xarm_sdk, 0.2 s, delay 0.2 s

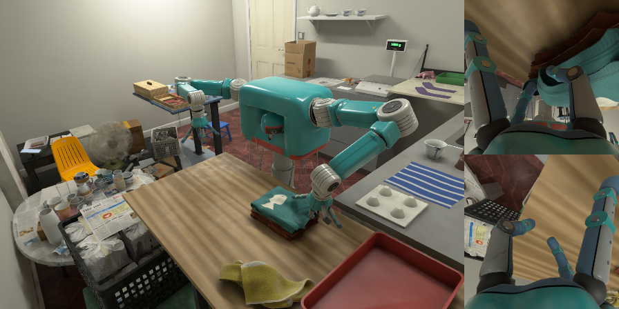R 334 -241 146, 0 -1 -100, 26 97 -1, 30, tips 0 -22 124, 90 0 114, 0 21 123, -96 0 109. L 302 438 63, -26 -30 -92, 95 10 -30, 25, tips 0 18 123, 92 0 112, 0 -20 123, -93 0 112. Base. Camera 1027 943 760, -53 -71 -46, -78 62 -7
right.set_servo_cartesian([334.2, -241.3, 146.1, -179.6, -0.2, 165.1])
right.set_gripper_position(200)
right.move_thumb(0.0, -21.7, 123.5)
right.move_index(90.2, 0.0, 113.7)
right.move_middle(0.0, 21.4, 123.3)
right.move_ring(-96.2, 0.0, 108.7)
left.set_servo_cartesian([302.1, 438.1, 62.6, -161.9, 15.1, 100.7])
left.set_gripper_position(167)
left.move_thumb(0.0, 18.3, 123.3)
left.move_index(92.4, 0.0, 111.9)
left.move_middle(0.0, -19.9, 122.9)
left.move_ring(-92.8, 0.0, 111.6)
base.move(0.0, 0.0, 0.0)

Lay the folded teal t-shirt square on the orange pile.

right.set_servo_cartesian([334.1, -241.3, 146.1, -179.6, -0.2, 165.1])
right.move_index(94.5, 0.0, 109.8)
right.move_middle(0.0, 21.7, 124.0)
left.set_servo_cartesian([300.8, 435.2, 61.2, -161.9, 15.1, 100.7])
left.set_gripper_position(82)
left.move_thumb(0.0, 10.9, 123.3)
left.move_index(95.7, 0.0, 108.8)
left.move_middle(0.0, -14.6, 122.9)
left.move_ring(-96.5, 0.0, 108.0)
